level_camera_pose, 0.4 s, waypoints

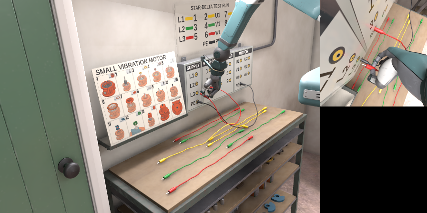R 181 409 1251, -68 72 -13, 58 64 51, 0, tips 17 35 106, 21 55 108, 7 45 62. Camera 1472, -3 33 94, 100 9 0
R545602563432572487558564551000t500500500i500500500m500500500

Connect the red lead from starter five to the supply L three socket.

R544603564432572487558564551001t502506497i499494497m500499501
